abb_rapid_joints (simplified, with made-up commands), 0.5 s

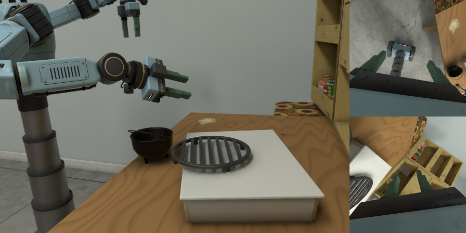R joints 118 134 -125 125 -128 20 -120, 337 -555 1112, 93 -13 -33, 33 66 67, 46. L joints 108 4 -83 78 -74 102 -103, 419 -44 1269, 0 0 -100, 0 -100 0, 110. Torso joints 409. Camera -91 -1210 1248, 49 83 -27, 85 -53 -7
T_ROB_R: MoveAbsJ [118.2,133.8,-125.5,125.0,-127.5,19.9,-119.7], v10, fine, tool0;
T_ROB_R: g_MoveTo 45.7;
T_ROB_L: MoveAbsJ [107.8,4.1,-82.7,78.4,-74.0,101.5,-102.9], v10, fine, tool0;
T_ROB_L: g_MoveTo 110.0;
Set_torso [408.6];

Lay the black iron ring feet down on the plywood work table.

T_ROB_R: MoveAbsJ [95.4,135.7,-124.2,119.3,-108.9,-7.5,-114.8], v200, fine, tool0;
